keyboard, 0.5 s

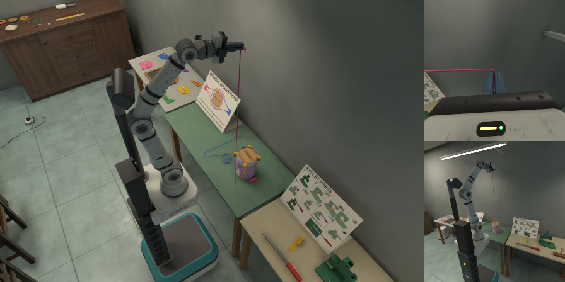R 100 670 1080, 92 15 36, 14 -99 5, 3. Base. Camera 1718, -1 76 66, 100 2 0

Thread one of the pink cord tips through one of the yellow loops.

> d79 f66 s31 k3 e8 j8 x3
